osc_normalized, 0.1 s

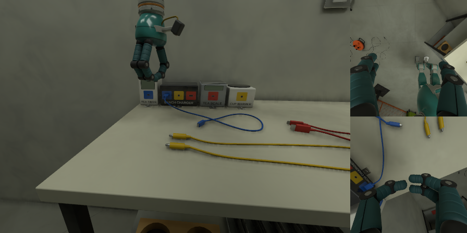R 524 -229 109, -2 2 -100, -45 89 3, 3, tips 0 -12 128, 12 8 130, -12 8 130. L 521 315 335, 0 0 -100, 0 -100 0, 126, tips 0 75 145, 12 -74 147, -12 -74 147. Base. Head -34 20. Camera 168 -53 154, 78 -53 -34, -56 -83 0

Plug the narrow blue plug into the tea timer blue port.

[-0.039, -0.025, -0.013, 0.004, 0.005, 0.199, 0.98, 0.000, -0.006, 0.015, 0.000, 0.017, 0.010, 0.000, 0.023, 0.010, 0.000, 0.000, 0.000, 0.000, 0.000, 0.000, -1.00, 0.000, 0.000, 0.000, 0.000, 0.000, 0.000, 0.000, 0.000, 0.000, 0.000, 0.000, 0.000, 0.000, 0.000]
